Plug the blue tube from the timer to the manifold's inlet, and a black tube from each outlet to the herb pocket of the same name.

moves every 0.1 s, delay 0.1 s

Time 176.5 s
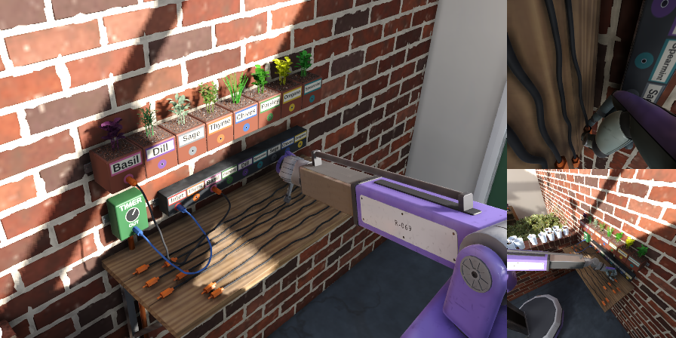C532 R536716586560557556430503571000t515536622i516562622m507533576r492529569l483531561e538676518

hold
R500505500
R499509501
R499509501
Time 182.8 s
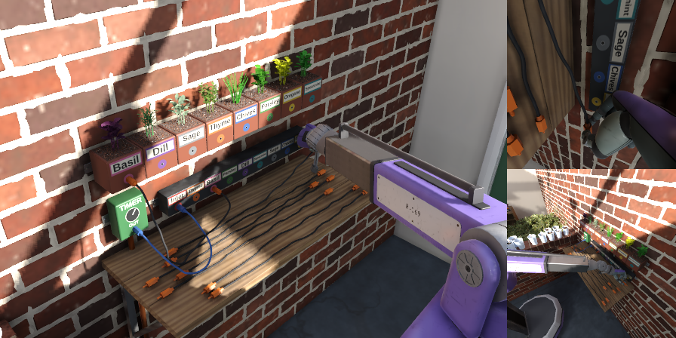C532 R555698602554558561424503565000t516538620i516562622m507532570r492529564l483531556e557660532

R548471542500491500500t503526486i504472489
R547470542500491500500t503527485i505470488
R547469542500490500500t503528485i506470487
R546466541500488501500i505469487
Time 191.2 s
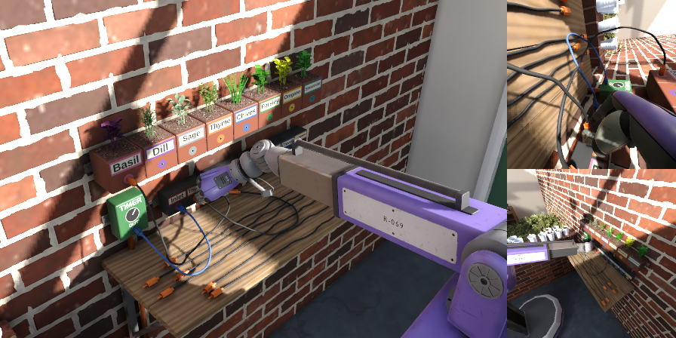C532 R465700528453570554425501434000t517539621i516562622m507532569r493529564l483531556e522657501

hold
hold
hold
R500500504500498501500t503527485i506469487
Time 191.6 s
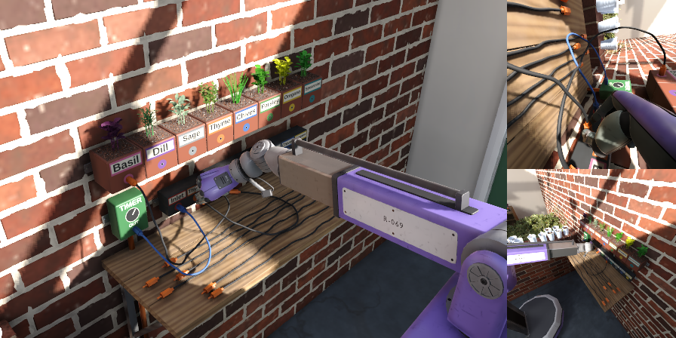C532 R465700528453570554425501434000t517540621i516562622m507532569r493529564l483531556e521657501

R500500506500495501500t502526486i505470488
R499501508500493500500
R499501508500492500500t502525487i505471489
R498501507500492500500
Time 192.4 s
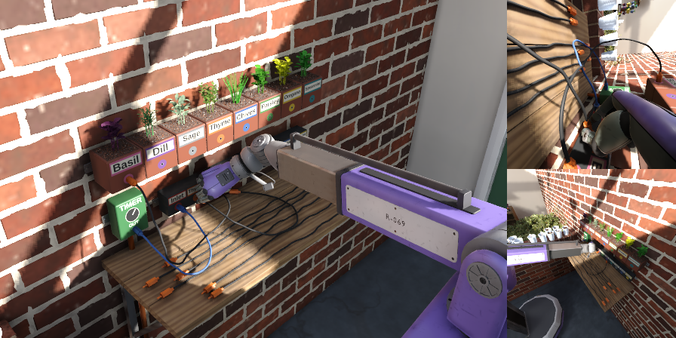C532 R465700529446570546436500423000t518540620i517563622m507532569r493529564l483531556e521657509

hold
R498501501500505500500
R498501499500509501500t499522489
R498502500500506501500
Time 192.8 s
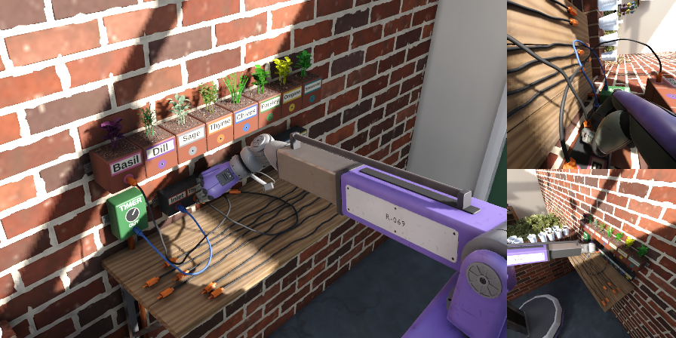C532 R464700529446570546435500424000t518540620i516563622m507532569r493529564l483531556e521657509

R498502504501498500500
R497501506501494500500
R497501507500493500500
hold
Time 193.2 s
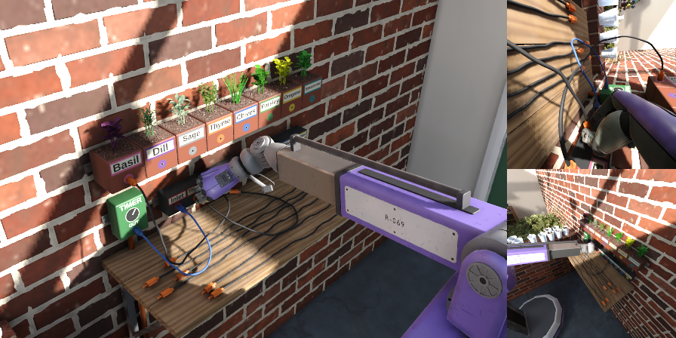C532 R464700529447570547434501425000t518540621i516562622m507532569r493529564l483531556e521658508

R496502506500498500500t497522489i505471489
hold
hold
hold
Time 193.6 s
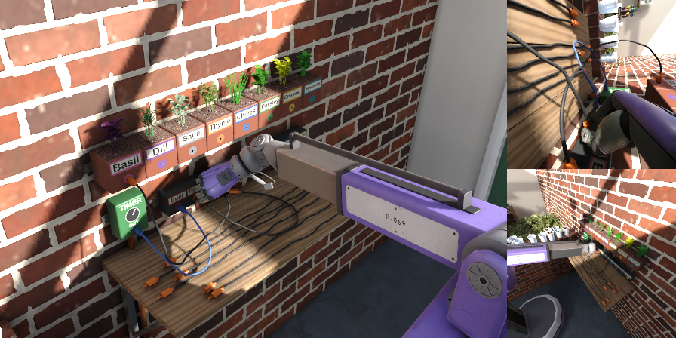C532 R464700529445570545438500422000t519540620i516562622m507532569r493529564l483531556e520658510

R498500501t496521490i504473490
R500500499t496520491i504474491
R499500499t496519491i504475491
R499500500t497514494i503482495r499500499
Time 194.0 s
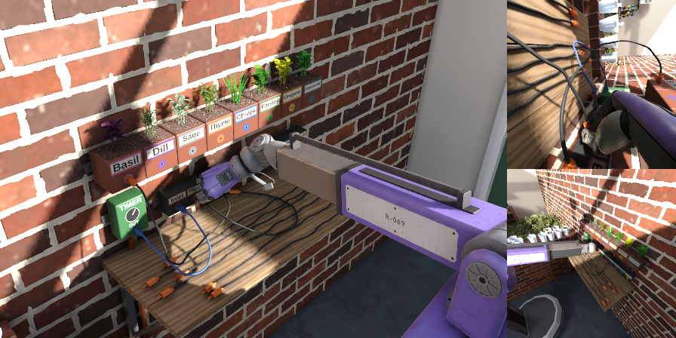C532 R464700529445570545437500422000t518539621i516562622m507532569r493529564l483531556e521657509

Rt499505498i501494499r500500499
Rt501500500i500501500r501500500
Rr501500500
Rt500500499i500502500r499500500
Rr499500500
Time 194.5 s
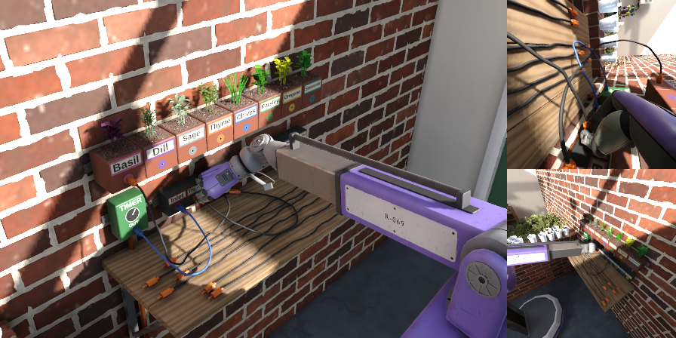C532 R464700529445570545437500422000t519537622i516563622m507532569r493529564l484531556e521657509

Rt500498499i500503500
Ri500504500
R501499499t500498500i500503500
Ri499500500m500500501l500500501
Rt498496501i500499500m500500503r499501505l499500502
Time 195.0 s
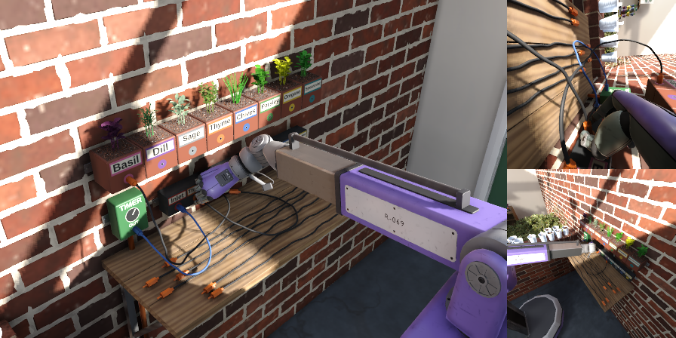C532 R464700529445570545437500422000t518535621i516566623m507532569r493528564l483531556e521658509

Rt498495501m500502511l499500508
Rt497496501i500499500m500501508r499503507l500499509
Rm499503511r500501504l500501507
R501499499m499503508r500501503l500501503
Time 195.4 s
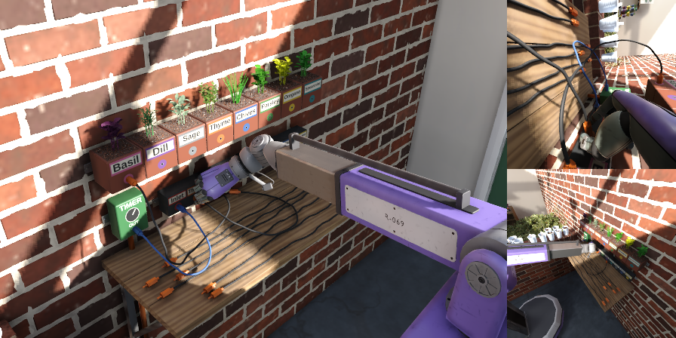C532 R464700529445570545437500422004t517531622i516566623m507533577r492530570l482531562e521658509

R503499497498503498500t499499500m499503507r500501503l500501502
R506499495497507497500m500501504r500501503l500501503
R507499493496509496500
R507499493495510495500m500500501r500500502l500501502
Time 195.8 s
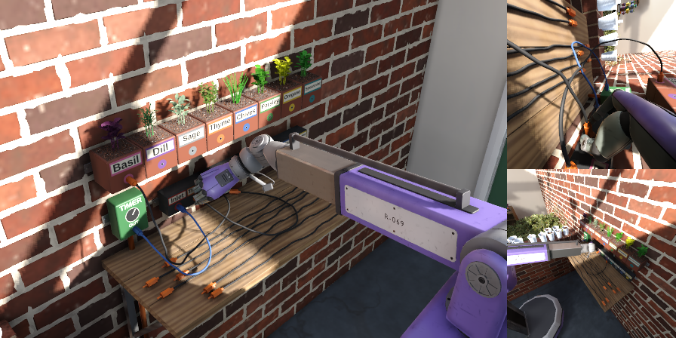C532 R465700528448572546434500425006t515530622i515565623m506536586r492531574l482531566e521657508

R507499493495510495500l500501502
R507498494496509496500r500500502
R506498496497506497500l500500503
R503498498
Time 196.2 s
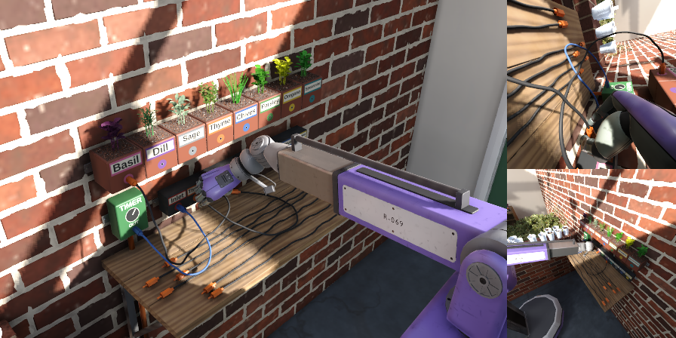C532 R467701526458578547425500434006t515530622i515565623m506536586r492531577l482533568e521655503

Rl500500501
Rt500501500i500498500l501500501
Rt500504500i501495499
hold
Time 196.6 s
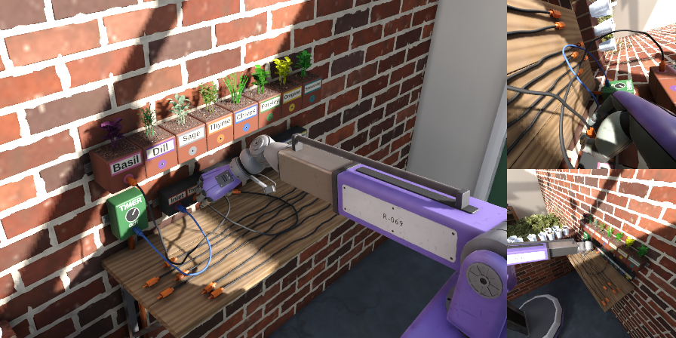C532 R468701525461579547424500435005t515530622i515565623m506536586r492532578l482532570e521654502

Rt500504500
Rt500504500i500502500
Rt500504500i499503501
Rt500504500i499504501
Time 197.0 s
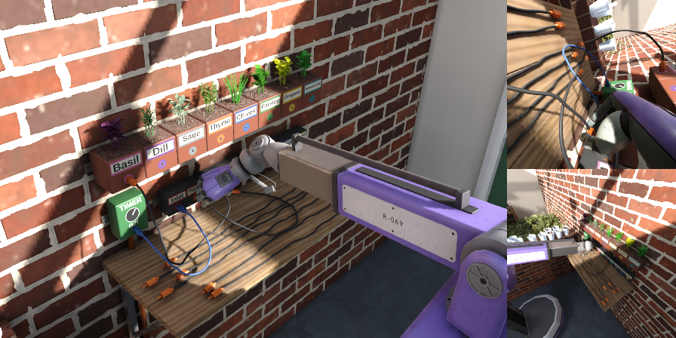C532 R468701525461579547424500435000t515535622i516562622m506536587r492532578l482532571e521654502

Rt500504500
Rt500504500i500499500
Rt500504500i501496499
Rt500504500i501495499
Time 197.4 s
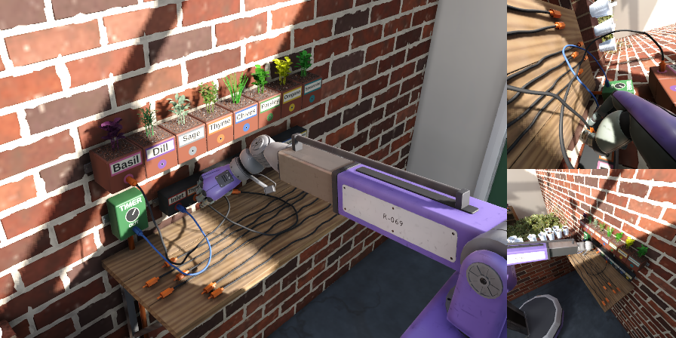C532 R468701525461579547424500435000t515539622i515564623m506536587r492532578l482532571e521654502

Ri500498500
Rt499504500i499503501
Rt499505500
Ri500499500
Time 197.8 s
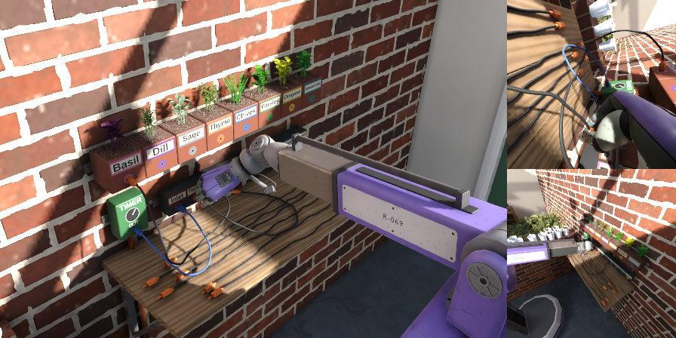C532 R468701525461579547424500435000t516540623i516563622m506537587r492532578l482532571e521654502

Rt500507499i501496499
Rt500503498i501495499
hold
Rt499505498i499508501
Rt499505498i499505501
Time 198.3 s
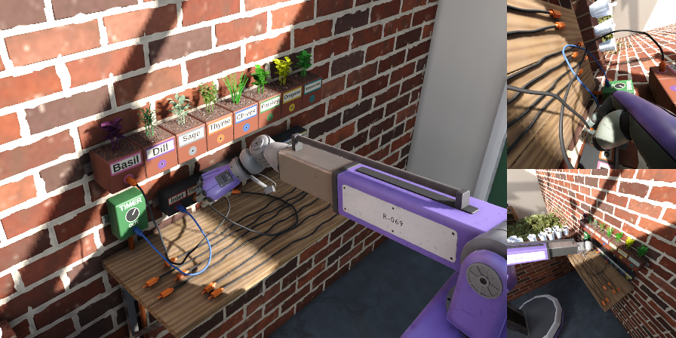C532 R468701525461579547424500435000t516541623i516560622m506537587r492532578l482532571e521654502

Rt500511496i500498500m500498497r500499497l501500498
Rt501515493i502489497m500498496r500499496l501499496
Rt501518491i502485496l502499496
Rt501516493i502489497m501498496r500499496l502499496
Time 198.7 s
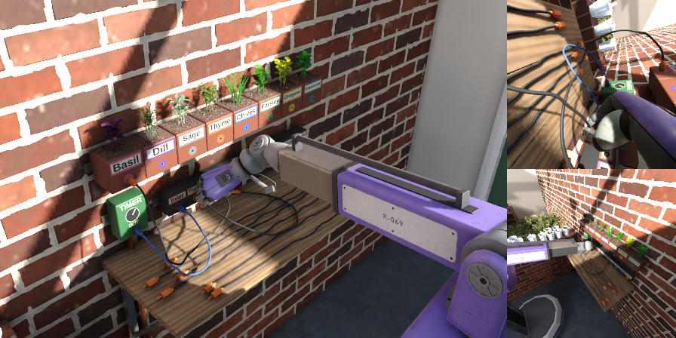C532 R468701525461579547424500435000t517544622i516562622m506537586r492531576l482532569e521654502

Rt500512496i501493499m501498496r500499496l502499496
R501498500i501492499m501498496r500499496l501499496
R499498502t500513495m500498496r500499496l501499496
R498498504t500515494i501489497m500498496r500499496l501500497
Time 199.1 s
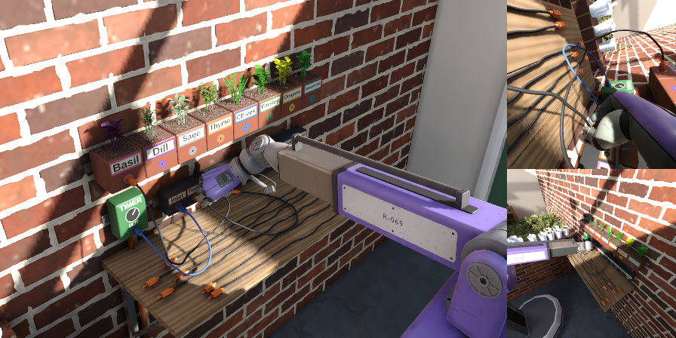C532 R468700525461579547424500435000t517545622i516562622m506537584r492530572l484530563e521654502

R497499506t500516493i501488497m500498496r500499496l500500497
R496499508t500518492i502486496m500499496r500499496
R495500510t500520491i502483495m501499496r500499496l500500498
R494501510t500521490i503480494m501499496r500500496l500501498
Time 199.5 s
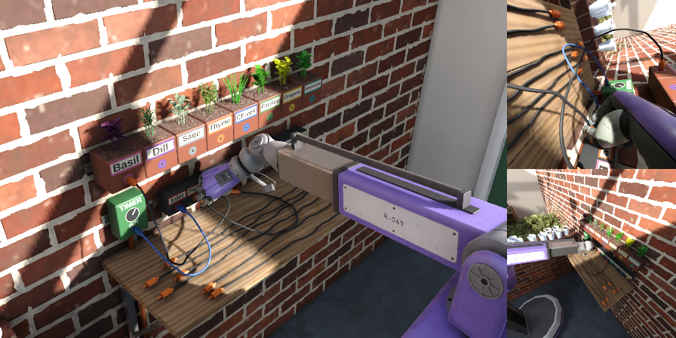C532 R468700526461579546424500435000t518546622i516563622m506536581r492529568l483530559e521654503

R494501511t499521489i503477493m501499496
R493501511m500499496r499500497
R494501511m500499496r499500497
R495501509m500499496
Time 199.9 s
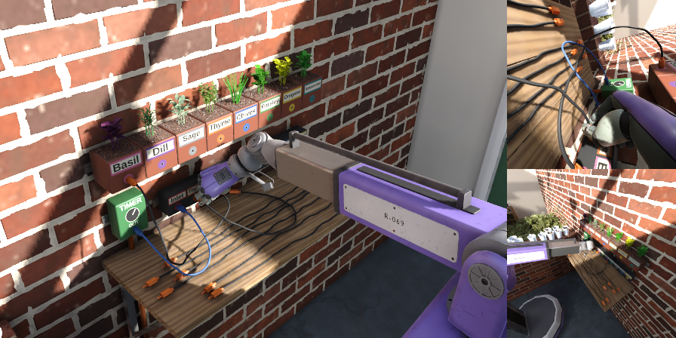C532 R467700527461579546424500435000t521549621i517564623m507536578r492529565l483531557e519654505

hold
Rm500499497
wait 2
R494499509m500499497
R494497510
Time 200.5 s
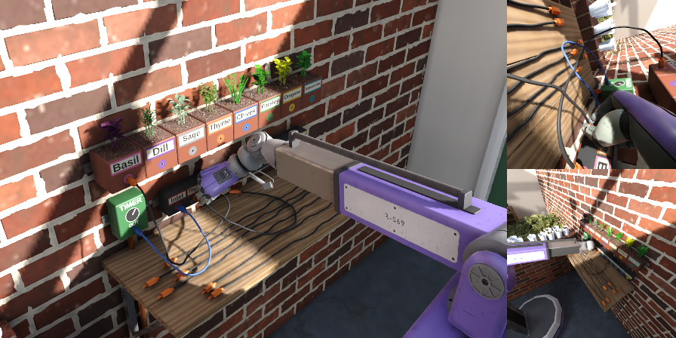C532 R467700528460580546425500434000t522549621i518564623m507535574r492529564l483531557e519654506

hold
R495498508
R497497504t496521489m500499498
R499497499
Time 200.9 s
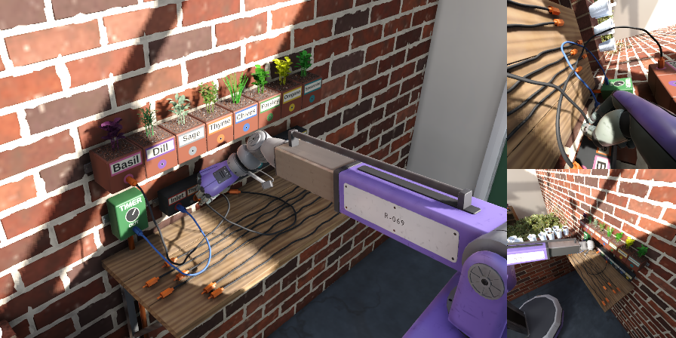C532 R467700528461580545425500434000t522548621i518564623m507534572r492529564l483531557e519653506

R500497496
R501496496
Rt496512493i501483495m500499501r500500502l500500502
Rt495495499i500494499m500501506r500500503l500500508
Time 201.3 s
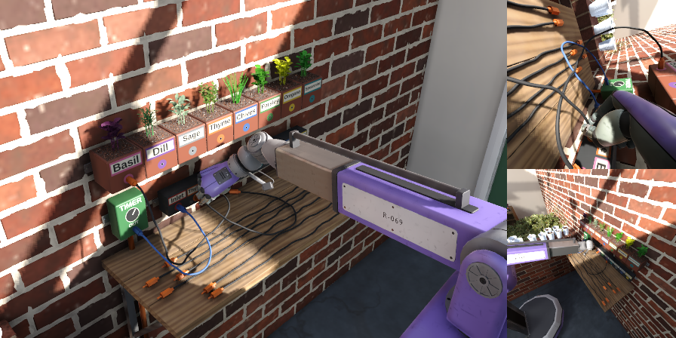C532 R467700527461579547424501435000t521548622i517563622m506534572r492529564l483531557e520653504

Rt494484500i499501500m500501509r500501509l500501512
Rt494483500i499503500
Rt496485500i499505501
R502499499t499497500i500499500m500502507r500501503l500501505
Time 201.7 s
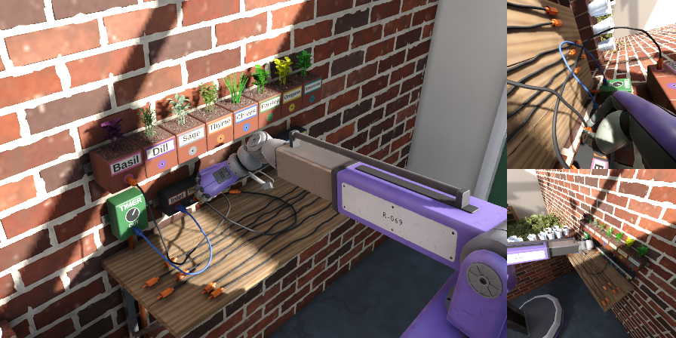C532 R467699527461579547424500435000t516535622i516563622m506534580r492529573l482531566e520652503

R504493497t500499500i500501500r499501503l500501502
R507484494t501498500i500502500l500501502
R511470490501499501500t500497500r499501502l500501502
R516459488r500501501
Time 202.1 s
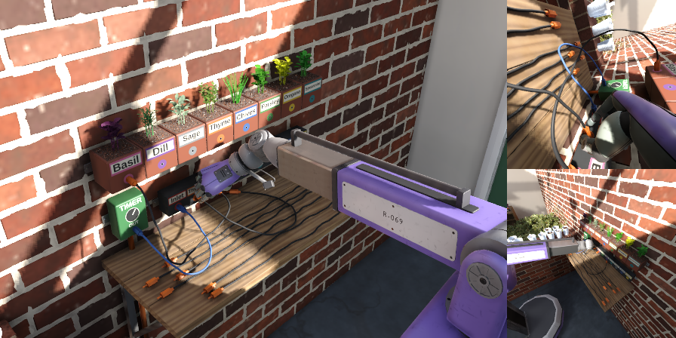C532 R468696526461579547424500435006t515530622i515565623m506536586r491531577l482532569e521650502

R524447488502497502500
R530441492503496503500
R535438498505494504500l501500500
R537438504507492505500
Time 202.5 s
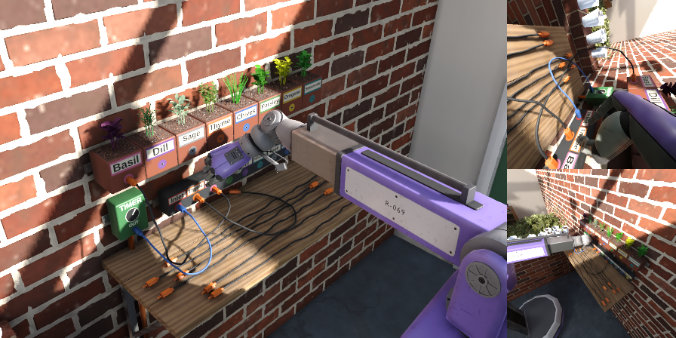C532 R476678522457577547426500433009t515527622i515567623m506536587r491532578l481532571e529636498

R540441512508490506500
R542444519509489507500
R543448526510488507500
R544450530511487508500
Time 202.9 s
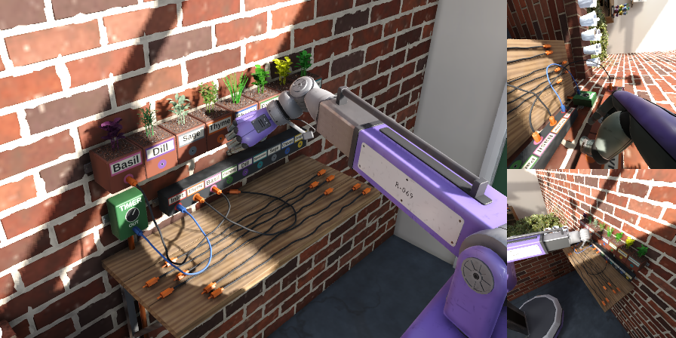C532 R490655525446569549434502425009t515527622i515567623m506536587r491532578l482532571e544619501

R544454535512486509500
R543460540513485509500
R534475544512486509500
R523491544510488508500
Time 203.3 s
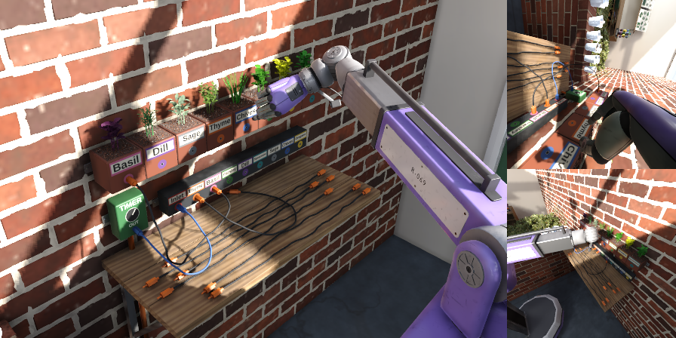C532 R504639535433556548446507416009t515527622i515567623m506536587r491532578l482532571e561608514

R509508536507492505500
R499518526504496502500
R493520516
R493516510
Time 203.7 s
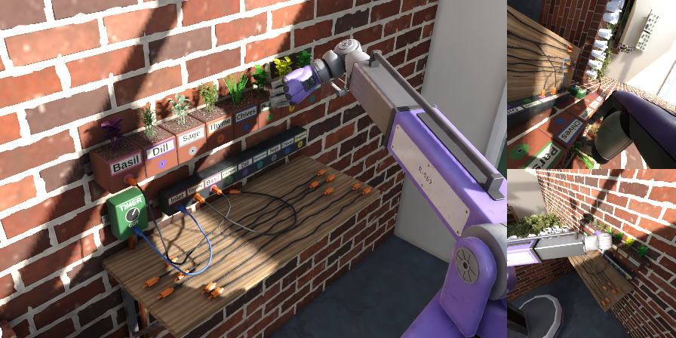C532 R511637551421544543458514410009t515527622i515567623m506536587r491532578l482532571e566611531

R496509505500500500500
hold
hold
hold
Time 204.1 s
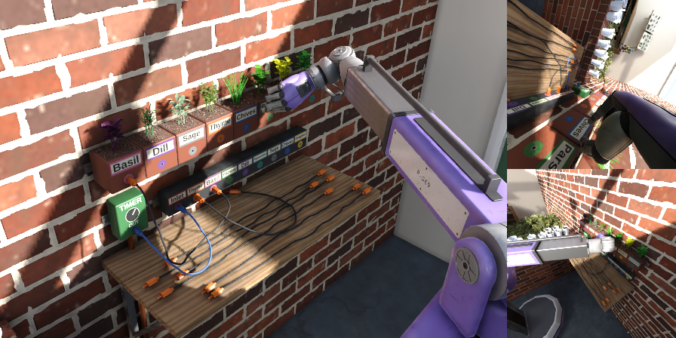C532 R509642554421544543459514410009t515527622i515567623m506536587r491532578l482532571e564615534

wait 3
R501500499
R501504499e500505500
R501509499e500510500
R500514499e500516500
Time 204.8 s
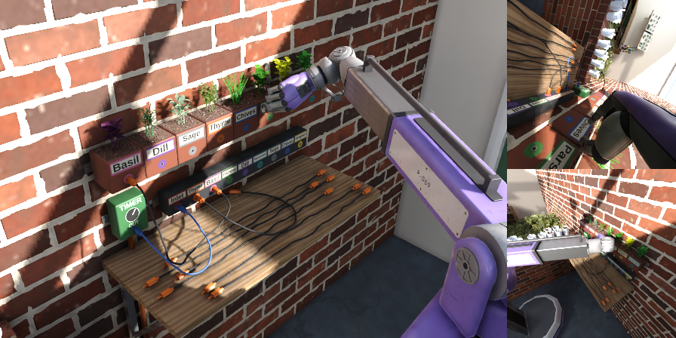C532 R509643554421544543459514410009t515527622i515567623m506536587r491532578l482532571e564616533

R500518499e500520500
R500523499e500524500
R501527499e500528500
R501529500e501530500
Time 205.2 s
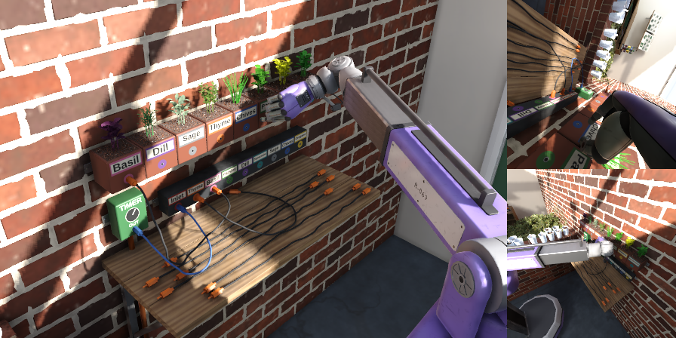C532 R509650554421544543459514410009t515527622i515567623m506536587r491532578l482532571e564623533

R501529500e500530500
R500527499e500528500
R500525499e500526500
R500524499e500526500
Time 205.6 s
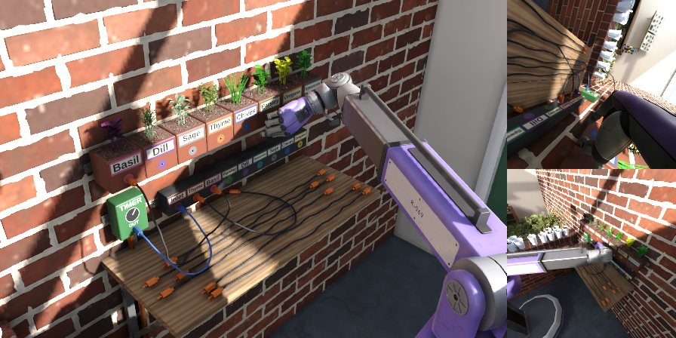C532 R509660554421544543458514410009t515527622i515567623m506536587r491532578l482532571e564634533

R501523500e500525500
R501524499e501525500
R501524499e501525500
R500525499e500526500
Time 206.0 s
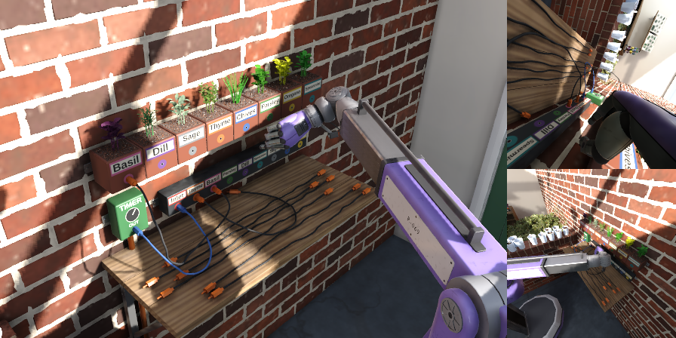C532 R509671554421544543459514410009t515527622i515567623m506536587r491532578l482532571e564644534

R500524499e500526500
R500526499e500527500
R501525499e501526500
R501525500e500526500
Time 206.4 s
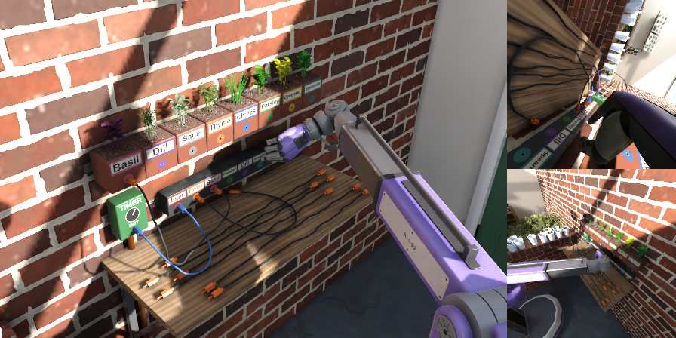C532 R509681554421544543459514410009t515527622i515567623m506536587r491532578l482532571e564654533

R501524500e500525500
R500524500e500526500
R500525499e500526500
R500524499e500525500
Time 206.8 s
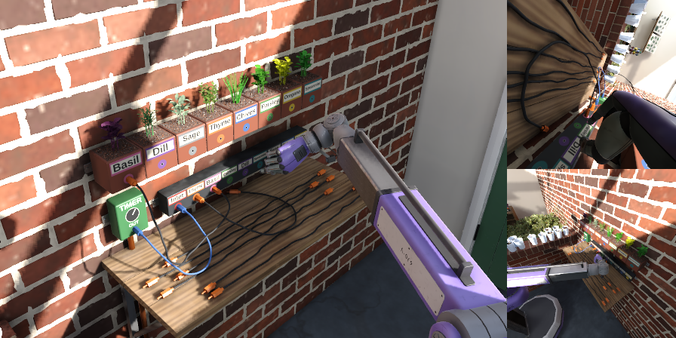C532 R509691554421544543459514410009t515527622i515567623m506536587r491532578l482532571e564664534

R501523499e500524500
R501521499e501522500
R501518499e500520500
R500514500e500516500
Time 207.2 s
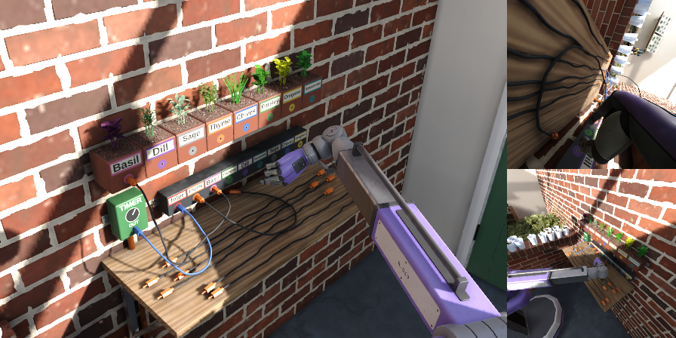C532 R509700554421544543458514410009t515527622i515567623m506536587r491532578l482532571e564673533

R500508500
hold
hold
hold
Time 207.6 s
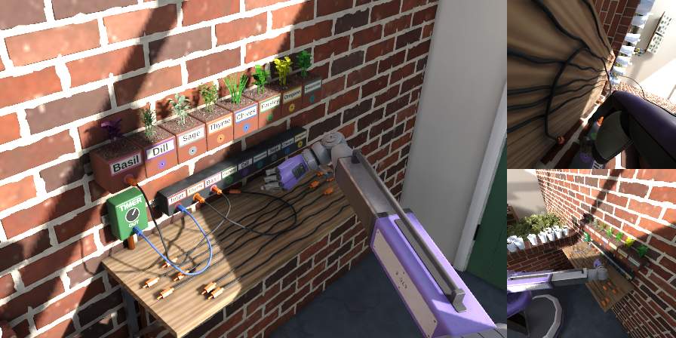C532 R509704554421544543459514410009t515527622i515567623m506536587r491532578l482532571e564677534

hold
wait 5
R497505504
R493511509
R488517514500499501500
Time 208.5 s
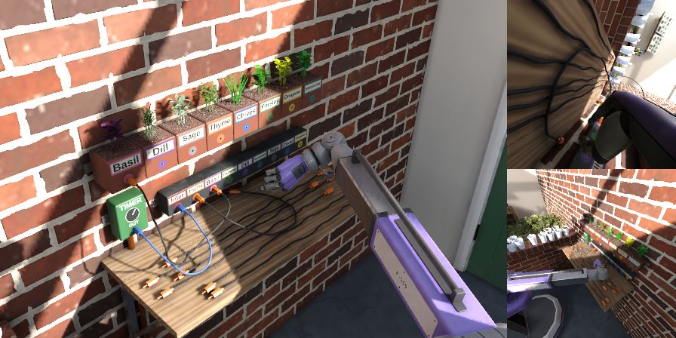C532 R509705554421544543459514410009t515527622i515567623m506536587r491532578l482532571e564678534

R486519517
R484520518
R484520518501499500500
R482518515
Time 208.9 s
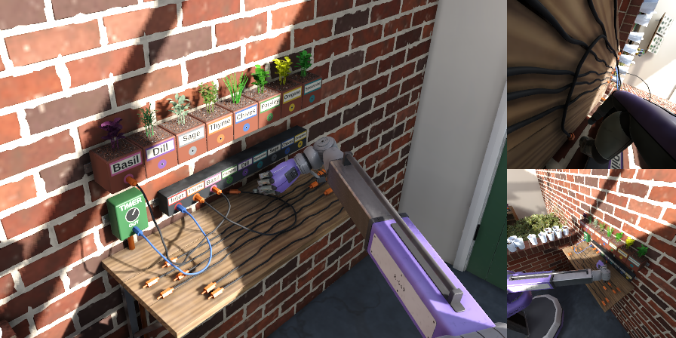C532 R503712561420543542459513410009t515527622i515567623m506536587r491532578l482532571e559684541

R480514512
R481509507
R485505504
R487502502
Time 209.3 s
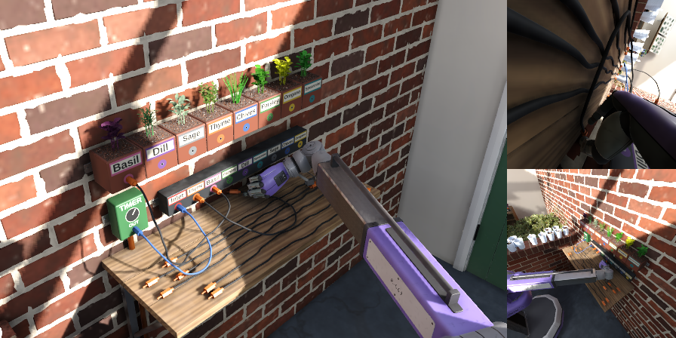C532 R496718566420543542460514409009t515527622i515567623m506536587r491532578l482532571e552690546

R487501501
R487501500
R489500500
R493500500
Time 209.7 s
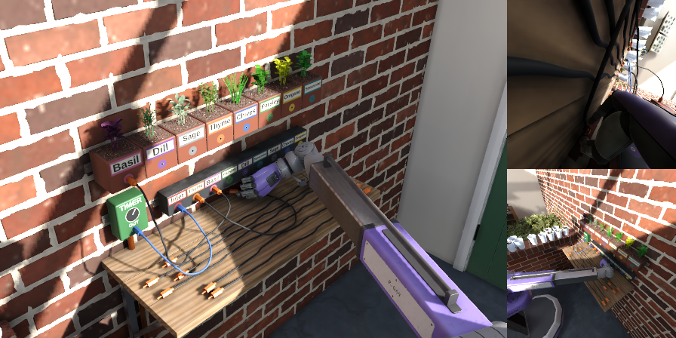C532 R490719567420543542460514409009t515527622i515567623m506536587r491532578l482532571e548690547

R497500500
hold
Rl499501503
R500500500t500501500i500497500
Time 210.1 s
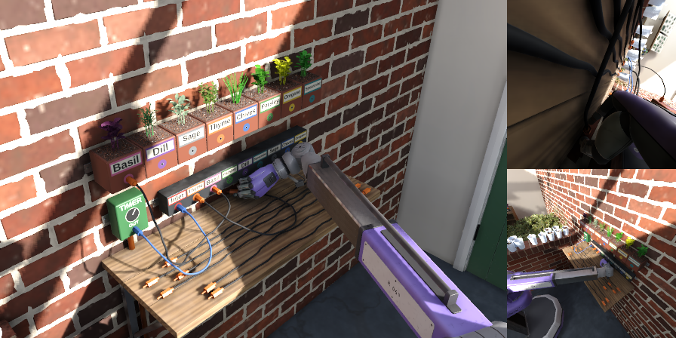C532 R489720567420543542460514409009t515527622i515567623m506536587r491532578l483532569e546691547

Rt500505500i500494499l499500502
Ri501494499
hold
Rt500504500i500501500
Rt500504500
Rt500504500
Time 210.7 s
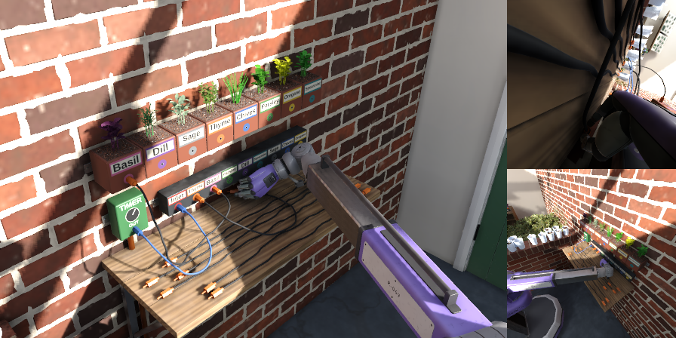C532 R489720567420543542460514409002t515532622i516562622m506536587r491532578l482532569e546691547

Rt500499500i500502500
hold
Rt501506498i500499500m500500499r500499499
Rt502518493i502488497m500499496r500499496l500500498
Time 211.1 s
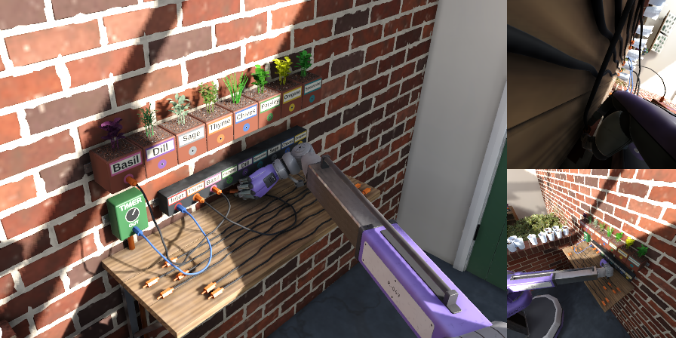C532 R489720567420543542460514410002t515533622i516564622m506536587r491532578l482532569e546691547

Rt504528487i504477492m500498496l501499496
Rt504526487i505474491m500498496r500499496
Ri504476492m500498496r500499496l501500496
R501499499t503518492i503482495m500498496r500499496l501500496
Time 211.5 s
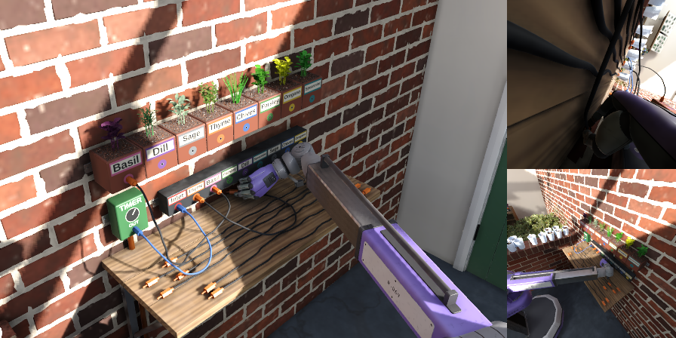C532 R489720567420543542460514409000t515539620i516562622m506535583r491531575l483531565e546691547

R505499495t503517493i503483495m500499496r500499496
R511499489t502519492i501481494m500499496r500499496l501499496
R517497483t503520491i503480494m500499496r500499496l500500497
R520494480t503519491i503481494m501499496r500499496l500500497
